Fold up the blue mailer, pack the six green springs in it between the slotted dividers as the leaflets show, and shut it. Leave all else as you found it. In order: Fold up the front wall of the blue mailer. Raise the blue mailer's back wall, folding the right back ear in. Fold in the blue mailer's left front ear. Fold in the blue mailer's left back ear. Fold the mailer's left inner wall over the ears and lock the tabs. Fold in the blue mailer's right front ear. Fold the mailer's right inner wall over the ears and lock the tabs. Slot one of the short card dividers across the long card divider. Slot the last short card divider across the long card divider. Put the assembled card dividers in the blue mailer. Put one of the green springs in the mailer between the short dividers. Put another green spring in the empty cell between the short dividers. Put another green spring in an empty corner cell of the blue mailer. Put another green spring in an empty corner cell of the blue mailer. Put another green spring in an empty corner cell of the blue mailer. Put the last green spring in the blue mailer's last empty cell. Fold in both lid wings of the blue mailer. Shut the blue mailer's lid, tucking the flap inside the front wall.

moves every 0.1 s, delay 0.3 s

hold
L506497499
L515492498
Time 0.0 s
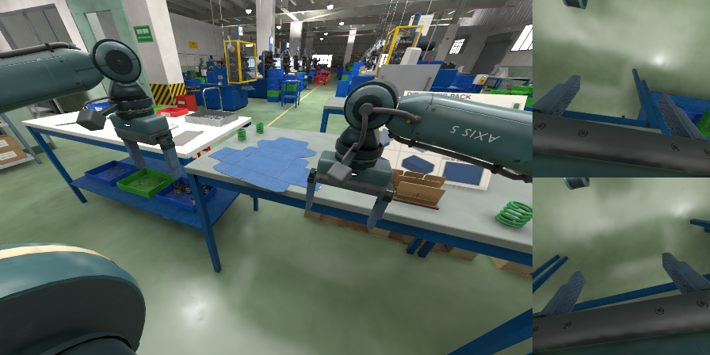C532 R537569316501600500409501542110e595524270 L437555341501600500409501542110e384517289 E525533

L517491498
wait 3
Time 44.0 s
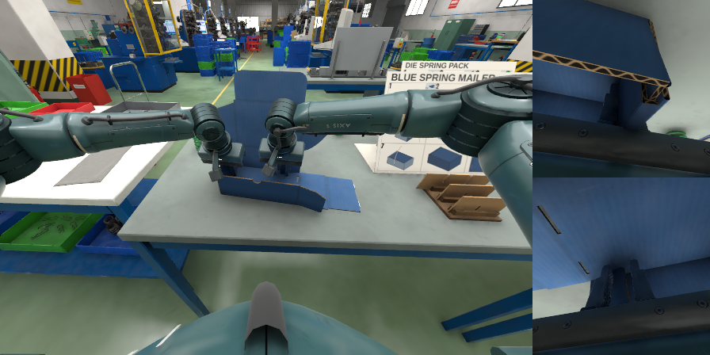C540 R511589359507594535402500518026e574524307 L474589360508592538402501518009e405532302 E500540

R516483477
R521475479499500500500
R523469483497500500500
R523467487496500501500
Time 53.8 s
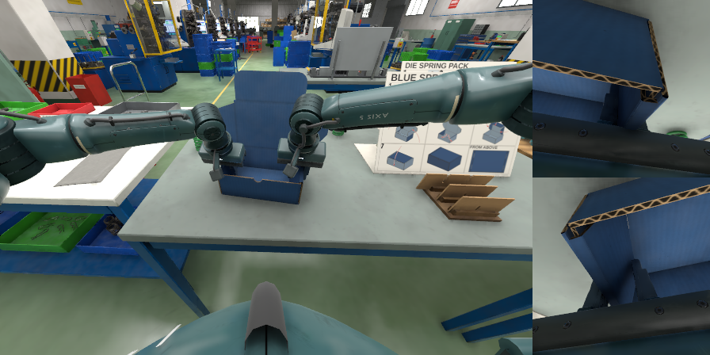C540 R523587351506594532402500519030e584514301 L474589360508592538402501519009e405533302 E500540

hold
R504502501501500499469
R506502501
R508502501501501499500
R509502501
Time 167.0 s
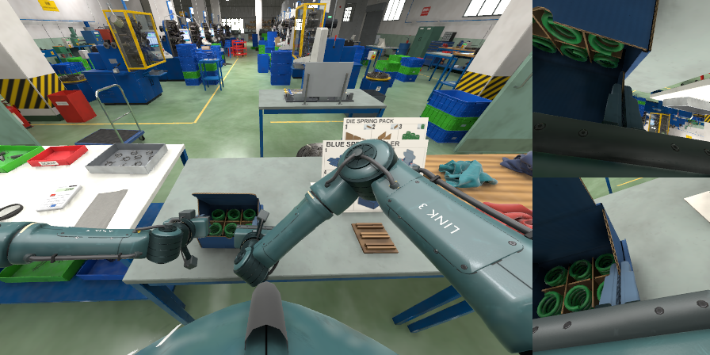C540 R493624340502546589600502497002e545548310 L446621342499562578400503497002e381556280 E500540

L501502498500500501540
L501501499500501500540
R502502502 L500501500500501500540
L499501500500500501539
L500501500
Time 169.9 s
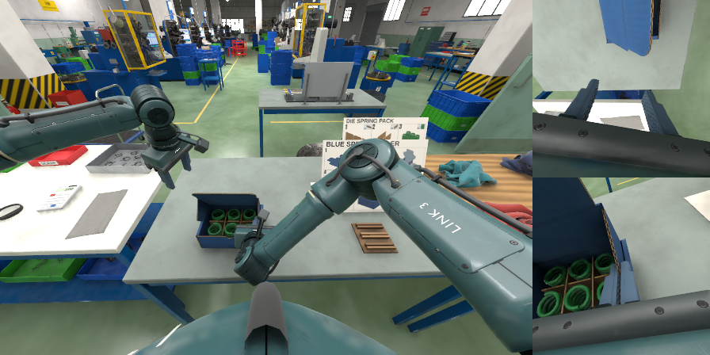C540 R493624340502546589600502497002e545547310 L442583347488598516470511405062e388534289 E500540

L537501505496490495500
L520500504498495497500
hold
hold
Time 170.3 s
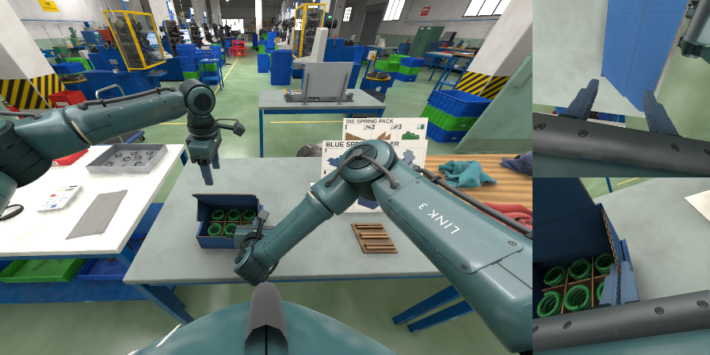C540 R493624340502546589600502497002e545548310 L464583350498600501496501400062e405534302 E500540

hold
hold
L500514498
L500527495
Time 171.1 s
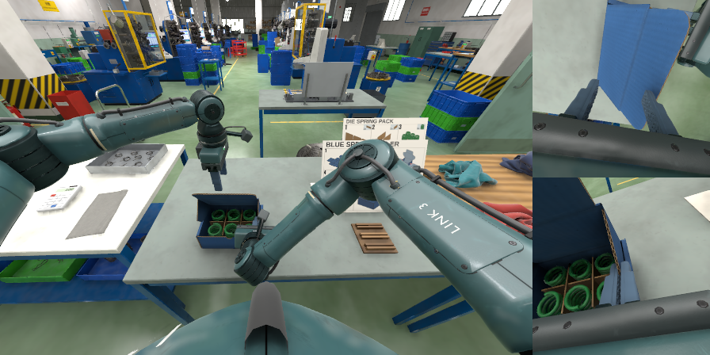C540 R493624340502546589600502497002e545548310 L467590349500600500498500400062e408538304 E500540

L500526488507500500500e490507494
L500524492513500501500
L500519497517500500500
L500514499518500500500
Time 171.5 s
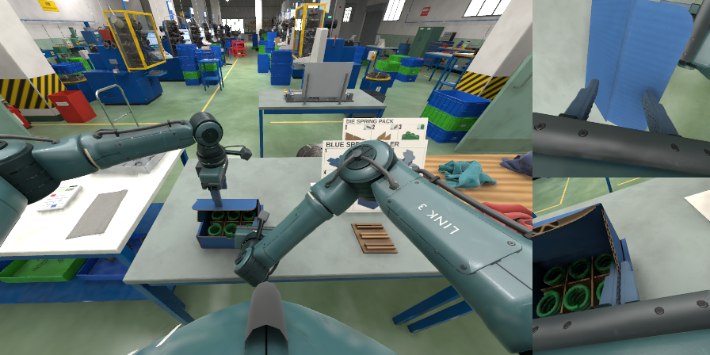C540 R493624340502546589600502497002e545548310 L467599342500600503499503400062e404542302 E500540

L500508500512501500500
hold
L500503501500500500500
hold
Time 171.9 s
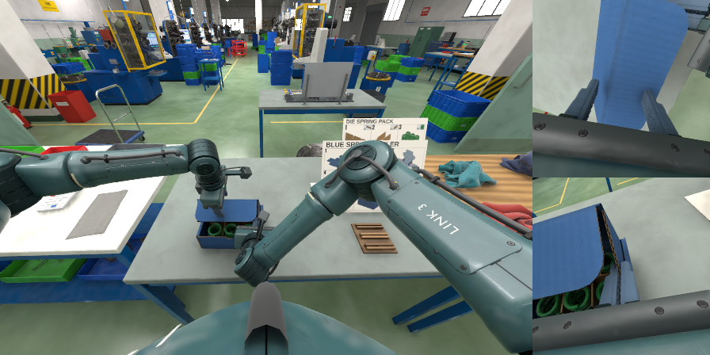C540 R493625340502546589600502497002e545548310 L467606341500596526499526404062e399545298 E500540

L500502500
R500500500500500500500
hold
hold
hold
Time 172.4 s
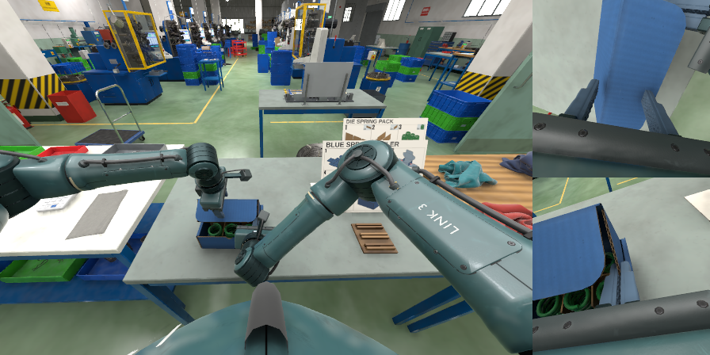C540 R493625340502547588600502497002e545548310 L467606341500596527499527404062e398545298 E500540

R500500501500500500522
hold
hold
hold
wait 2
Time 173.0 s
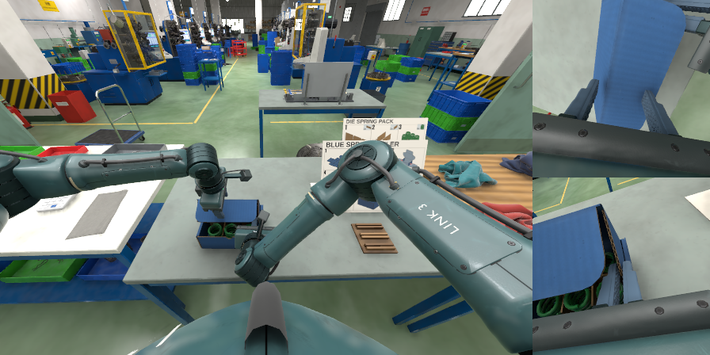C540 R493625340501546589600502497011e545548310 L467606341500596527499527404062e398545298 E500540

R500500499
R502495491499501500500
R504489482
R510485477
R516484475
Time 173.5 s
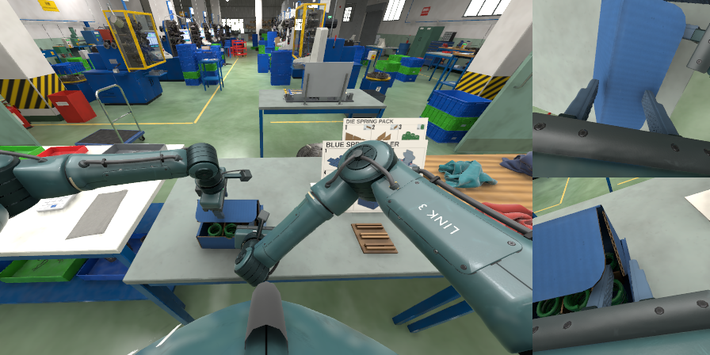C540 R493625340501546589600502497024e545548310 L467607341500596527499527404062e398545298 E500540

R526486481e514488502
R534489491e521486502
R532492497 L500511501
R523495499 L500524500499500500500
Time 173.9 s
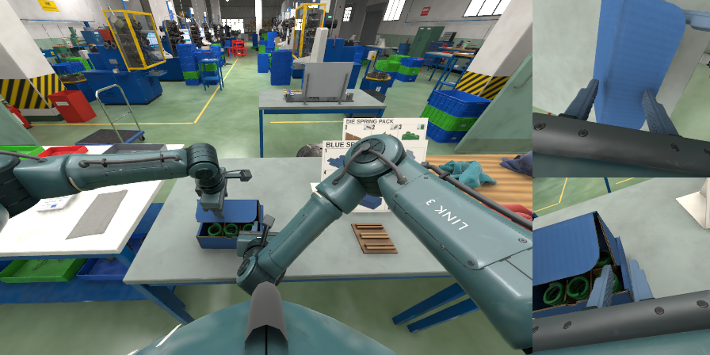C540 R497619330502547588600502497024e548545310 L467607341500596527499527404062e398545298 E500540

R511498499 L500531499497500500500
R504499500 L499531501496500500500
L499527503497500500500
L499521503
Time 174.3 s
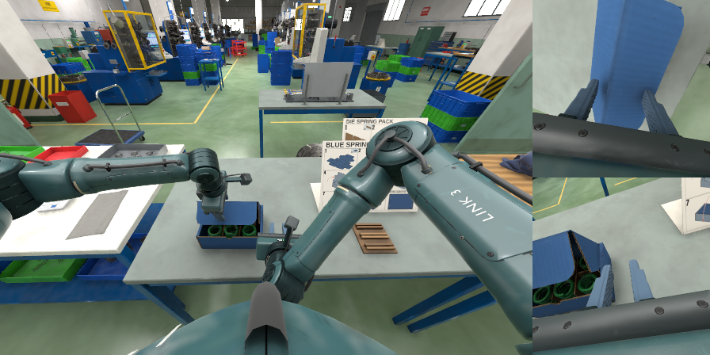C540 R509615327502547588600503497024e556540311 L467611340500596526499526404062e398548298 E500540

R500501501 L500517502502500500500
L500514500504500500500
L499511498504500500500e499502499
L499509497504500500500
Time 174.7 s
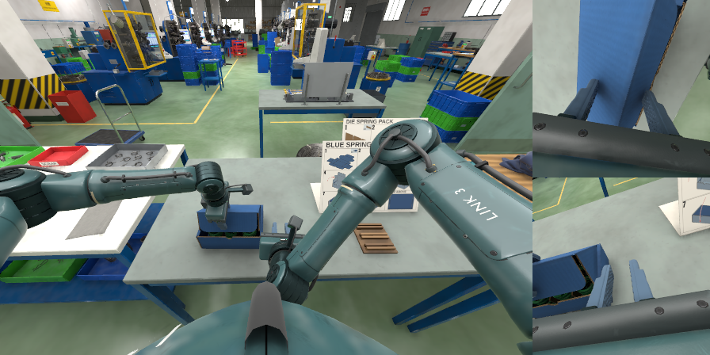C540 R510615327502547588600502496024e557540311 L467621341501597522499522403063e400553298 E500540

L499506498503500501500
R500500500
hold
L500502500499500500500
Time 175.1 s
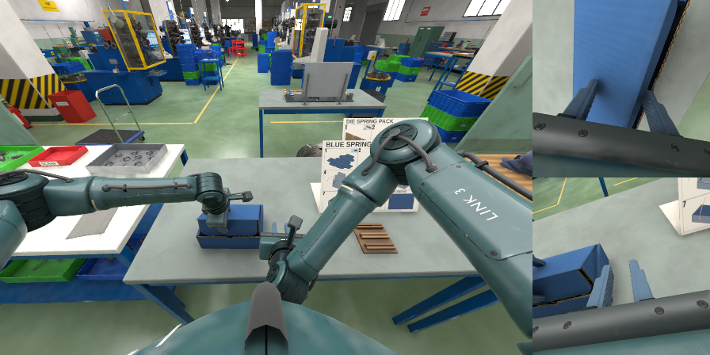C540 R510615327502547588600502496024e557540311 L467625340501596529499529404064e399554297 E500540

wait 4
R500501501
hold
hold
R500500500
L499503497496500500507
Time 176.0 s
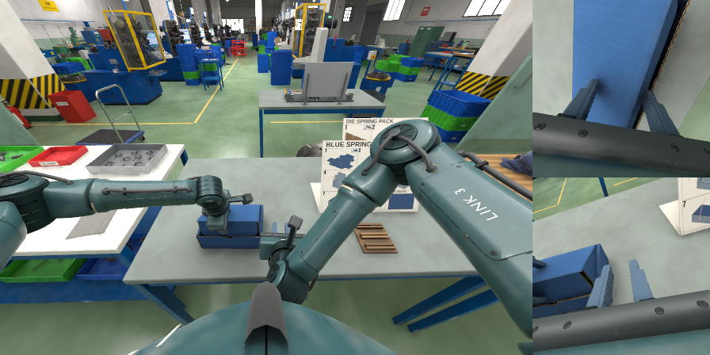C540 R510615328502547588600502496024e557540311 L467626340500595530499530405064e399554297 E500540

L499505490489501501500
L498506485484503501500
L497508483481506501500
L496507485482508501500
L496508486484509501500
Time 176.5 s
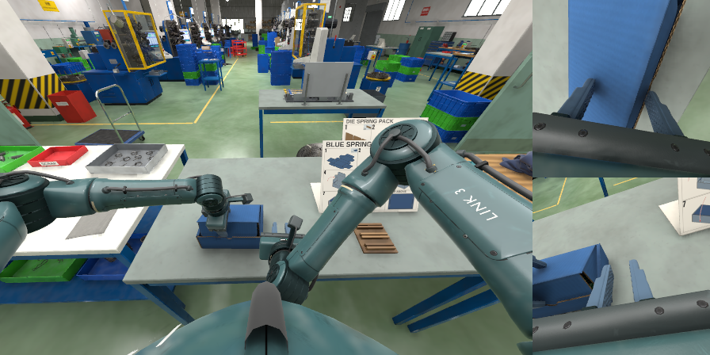C540 R510615327502547588600502496024e557540311 L467626338500597524498524403072e399554298 E500540

L497509488487509501500
L499510490492505500500
L500509493496502500500
L500505496
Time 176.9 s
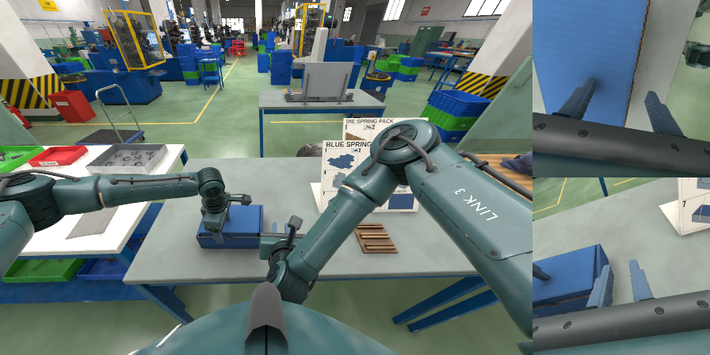C540 R510615327502547588600502496024e557540311 L466629333500600501488501401072e401555298 E500540

hold
hold
R500500500500500500540 L500489498498500500508
R500500500500500500540 L497474497e495485500
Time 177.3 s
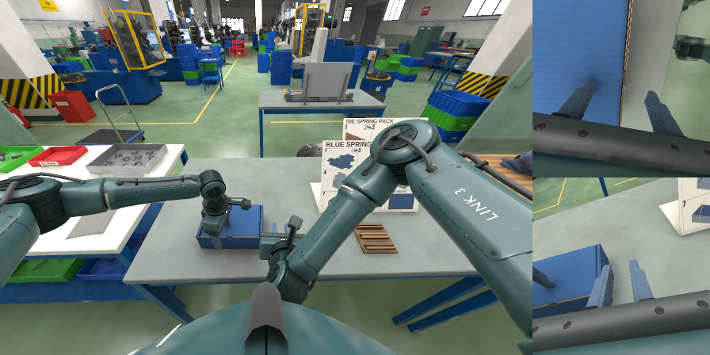C540 R510615327502547588600502496024e557540311 L465632330500600494483494402072e402557299 E500540

R500500500500500500540 L486464494
R500500500500500500540 L473462488
R499500499500500500537 L464464485
L462466484
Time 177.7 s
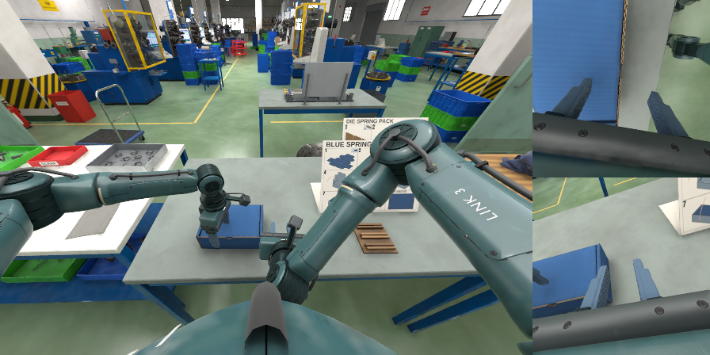C540 R510615327502547588600502496039e557540311 L464625329500600493483493402080e401554298 E500540

R500500500 L462466483
L463468483
L470475487
L479482491
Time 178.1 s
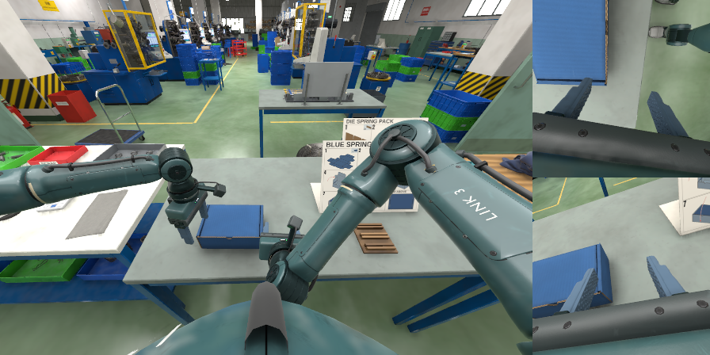C540 R510615327502547588600502496075e557540311 L449610323500600493483493402080e388546289 E500540

L490491496
hold
hold
hold
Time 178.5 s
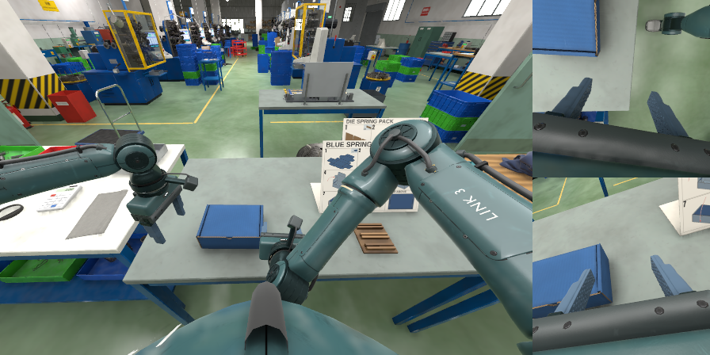C540 R510615327502547588600502496080e557540311 L438600318500600493483493402080e378542278 E500540

hold
hold
hold
hold
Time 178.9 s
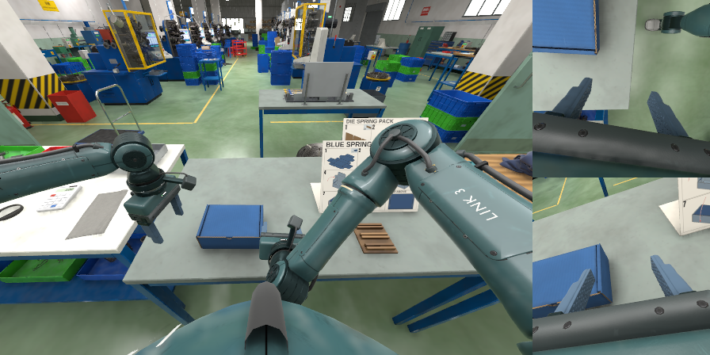C540 R510615327502547588600502496080e557540311 L438600318500600493483493402080e377542277 E500540

hold
hold
hold
hold
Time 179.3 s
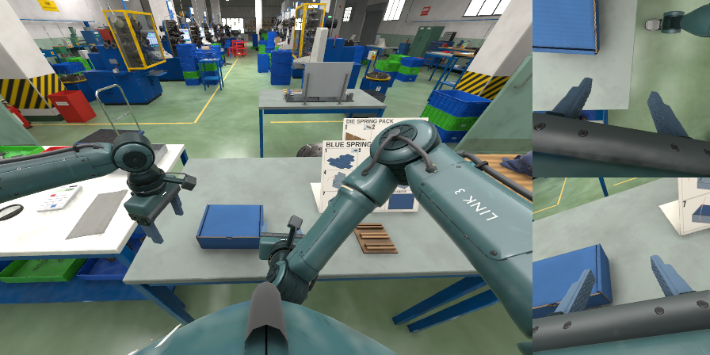C540 R510615327502547588600502496080e557540311 L438600318500600493483493402080e377542277 E500540

done
